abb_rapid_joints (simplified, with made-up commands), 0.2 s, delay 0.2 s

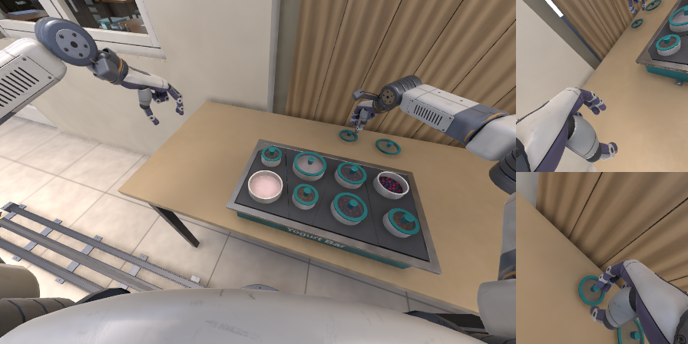R joints 90 44 -98 62 77 -50 30, 741 -363 94, 0 1 -100, 100 -8 0, 33, tips 15 23 124, 23 71 125, 6 71 125, -10 40 66, -21 39 60. L joints 93 67 -76 99 98 -70 -6, 559 301 238, 0 0 -100, -77 64 0, 60, tips 15 -9 124, 24 -84 126, 6 -85 125, -10 -40 66, -21 -39 59. Torso joints 606. Base. Camera 125 5 531, 62 4 -78, 6 -100 0
T_ROB_R: MoveAbsJ [90.3,44.2,-97.9,62.0,77.0,-49.9,29.6], v10, fine, tool0;
T_ROB_R: g_MoveTo 32.9;
T_ROB_R: Set_thumb [14.6,23.2,123.8];
T_ROB_R: Set_index [23.4,71.0,125.3];
T_ROB_R: Set_middle [6.5,71.3,125.1];
T_ROB_R: Set_ring [-9.9,40.2,66.2];
T_ROB_R: Set_little [-21.5,39.0,59.5];
T_ROB_L: MoveAbsJ [93.3,66.8,-76.0,99.3,98.2,-69.8,-6.5], v10, fine, tool0;
T_ROB_L: g_MoveTo 60.3;
T_ROB_L: Set_thumb [14.7,-9.3,124.1];
T_ROB_L: Set_index [23.6,-84.4,125.6];
T_ROB_L: Set_middle [6.1,-84.7,125.0];
T_ROB_L: Set_ring [-9.8,-39.9,65.8];
T_ROB_L: Set_little [-21.5,-38.9,59.5];
Set_torso [605.9];
Set_base [0.0,0.0,0.0];

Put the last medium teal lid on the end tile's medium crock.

T_ROB_R: MoveAbsJ [85.8,33.0,-97.1,41.8,75.8,-48.2,32.1], v500, fine, tool0;
T_ROB_R: Set_thumb [14.7,23.0,123.8];
T_ROB_R: Set_little [-21.4,39.1,59.5];
T_ROB_L: MoveAbsJ [93.3,66.9,-75.9,99.4,98.3,-69.8,-6.4], v10, fine, tool0;
T_ROB_L: g_MoveTo 59.9;
T_ROB_L: Set_thumb [14.8,-9.3,124.2];
T_ROB_L: Set_index [23.6,-84.6,125.6];
T_ROB_L: Set_ring [-9.8,-39.8,65.7];
T_ROB_L: Set_little [-21.3,-38.9,59.5];
